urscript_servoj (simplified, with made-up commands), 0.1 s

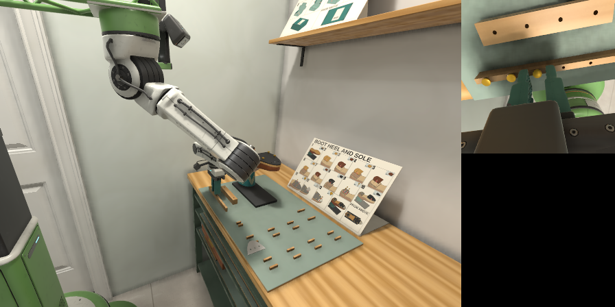R joints 46 57 -128 126 42 -85 94, 623 135 853, 0 -1 -100, 0 -100 1, 21. Torso joints 557. Base. Camera 287 -680 1365, 42 84 -35, 90 -44 2
servoj([0.8010, 0.9966, -2.2338, 2.2052, 0.7297, -1.4846, 1.6473])
rq_move(199)
set_torso([0.557])
set_base([0.000, 0.000, 0.0000])

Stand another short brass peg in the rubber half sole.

servoj([0.8019, 0.9876, -2.2450, 2.1866, 0.7166, -1.4702, 1.6415])
set_base([0.000, 0.000, -0.0002])
